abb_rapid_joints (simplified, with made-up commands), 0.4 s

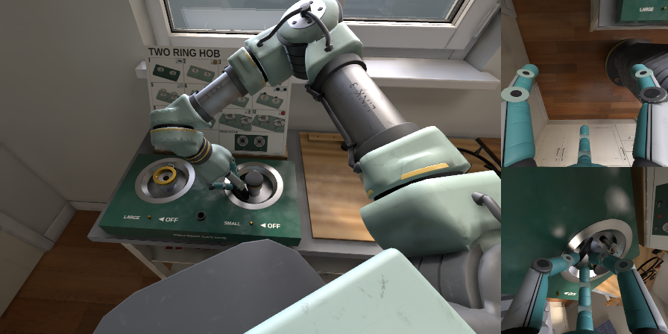R joints 106 14 -121 106 -114 106 -32, 434 -145 88, -5 -45 -89, -10 -89 45, 17, tips 0 -17 147, 14 8 147, -14 8 147. L joints 125 64 -104 106 -117 129 -93, 418 370 286, 0 0 -100, 0 -100 0, 142, tips 0 82 147, 71 -41 147, -71 -41 147. Torso joints 305. Base. Head -25 49. Camera 96 -31 558, 59 -28 -75, -43 -90 0
T_ROB_R: MoveAbsJ [105.8,14.5,-120.7,106.1,-114.3,105.8,-32.1], v10, fine, tool0;
T_ROB_R: g_MoveTo 16.8;
T_ROB_R: Set_thumb [0.0,-17.1,146.9];
T_ROB_R: Set_index [13.7,8.1,146.6];
T_ROB_R: Set_middle [-13.9,8.4,146.8];
T_ROB_L: MoveAbsJ [125.2,63.7,-103.5,106.3,-116.7,129.3,-93.4], v10, fine, tool0;
T_ROB_L: g_MoveTo 142.1;
T_ROB_L: Set_thumb [0.0,82.0,146.6];
T_ROB_L: Set_index [71.1,-41.0,146.5];
T_ROB_L: Set_middle [-71.1,-41.0,146.5];
Set_torso [305.4];
Set_base [0.0,0.0,0.0];
Set_head [-25.4,48.6];

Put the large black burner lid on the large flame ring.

T_ROB_R: MoveAbsJ [106.0,15.4,-121.1,106.8,-114.5,105.6,-32.2], v20, fine, tool0;
T_ROB_R: Set_thumb [0.0,-16.0,146.5];
T_ROB_R: Set_index [13.9,8.3,146.8];
T_ROB_R: Set_middle [-14.1,8.6,146.9];
Set_base [0.0,0.1,0.0];
